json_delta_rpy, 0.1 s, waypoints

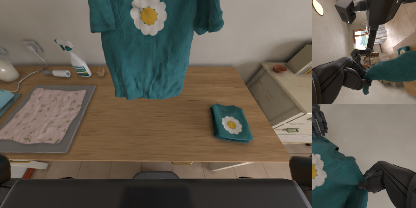R 538 -116 1364, 59 22 -77, 73 26 63, 0, tips 13 36 105, 19 43 106, 3 40 105, -10 38 102, -23 40 92. L 540 131 1364, 46 -71 -53, 71 65 -25, 0, tips 14 -30 106, 18 -42 106, 3 -41 107, -10 -38 102, -23 -39 92. Base. Head 0 54. Camera 131 -1 1403, 58 0 -82, 0 -100 0

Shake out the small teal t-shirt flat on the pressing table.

{"right": {"position": {"x": -39.2, "y": -0.2, "z": -57.0}, "rotation": {"roll": 0.4, "pitch": -0.8, "yaw": -0.1}, "thumb": {"thumb_x": 5.3, "thumb_y": 37.2, "thumb_z": -23.3}, "index": {"index_x": -4.1, "index_y": -23.6, "index_z": -12.2}, "middle": {"middle_x": 1.5, "middle_y": -11.0, "middle_z": -6.6}, "ring": {"ring_x": 0.0, "ring_y": 0.8, "ring_z": 0.4}, "little": {"little_x": -0.4, "little_y": 0.4, "little_z": 0.0}}, "left": {"position": {"x": -38.2, "y": 0.1, "z": -57.7}, "rotation": {"roll": -0.3, "pitch": -0.1, "yaw": -0.1}, "thumb": {"thumb_x": 4.6, "thumb_y": -39.7, "thumb_z": -22.9}, "index": {"index_x": -3.2, "index_y": 21.9, "index_z": -11.3}, "middle": {"middle_x": 1.1, "middle_y": 13.3, "middle_z": -7.9}, "little": {"little_x": 0.1, "little_y": 0.0, "little_z": 0.0}}, "base": {"forward": 0.0, "left": -0.4, "turn_left": 0.0}, "head": {"pan": -0.5, "tilt": -0.1}}
